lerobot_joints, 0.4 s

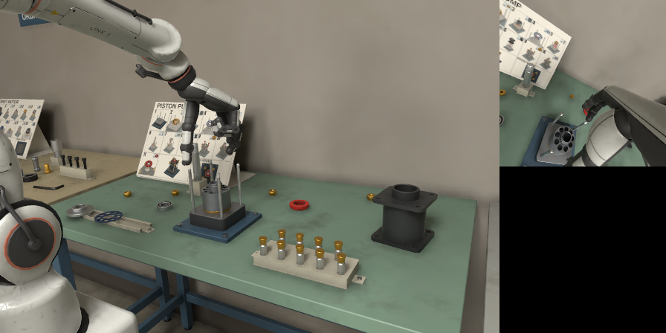R joints 0 -12 120 -29 44 17, 562 -17 200, 0 0 -100, 95 -30 0, 116, tips 21 -10 176, 30 143 178, 7 110 174, -14 57 94, -30 55 85. Torso joints 406. Base. Camera -209 -585 432, 82 49 -28, 50 -86 -5
{"j1.pos": -0.4, "j2.pos": -11.8, "j3.pos": 119.7, "j4.pos": -28.9, "j5.pos": 43.9, "j6.pos": 16.9, "grip.pos": 85, "thumb_x.pos": 21.2, "thumb_y.pos": -10.4, "thumb_z.pos": 176.3, "index_x.pos": 30.1, "index_y.pos": 143.5, "index_z.pos": 178.4, "middle_x.pos": 7.1, "middle_y.pos": 110.4, "middle_z.pos": 174.2, "ring_x.pos": -14.0, "ring_y.pos": 56.8, "ring_z.pos": 93.7, "little_x.pos": -30.1, "little_y.pos": 55.3, "little_z.pos": 84.8, "t1.pos": 405.9, "forward.pos": 0.0, "left.pos": 0.0, "turn_left.pos": 0.0}

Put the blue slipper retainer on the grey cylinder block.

{"j1.pos": -0.4, "j2.pos": -11.8, "j3.pos": 119.7, "j4.pos": -28.9, "j5.pos": 43.9, "j6.pos": 16.9, "grip.pos": 100, "thumb_x.pos": 21.2, "thumb_y.pos": -16.2, "thumb_z.pos": 175.7, "index_x.pos": 33.1, "index_y.pos": 148.1, "index_z.pos": 177.3, "middle_x.pos": 9.3, "middle_y.pos": 149.3, "middle_z.pos": 177.8, "ring_x.pos": -14.1, "ring_y.pos": 56.7, "ring_z.pos": 93.8, "little_x.pos": -30.0, "little_y.pos": 55.5, "little_z.pos": 84.3, "t1.pos": 405.9, "forward.pos": 0.1, "left.pos": -0.1, "turn_left.pos": 0.0}
